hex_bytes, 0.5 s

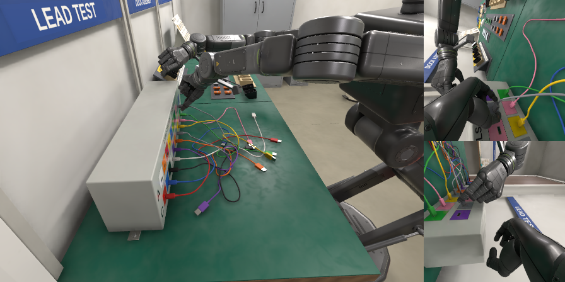R -195 258 813, -79 52 -32, 12 -38 -92, 6, tips 17 31 106, 18 62 108, 6 43 74, -10 40 66, -21 39 59. L -101 334 718, -58 81 -1, 5 2 -100, 13, tips 10 -26 124, 16 -64 126, 6 -45 64, -10 -43 56, -22 -41 51. Base. Camera 431, -1 56 83, 100 2 0

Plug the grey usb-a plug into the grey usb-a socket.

8008017FB800800800EFB8008008008008008008008008008008008008008008008657FE7C67E0847836E7D8227E78007F47FB7FF80182484F7FE81384480A803849800800800
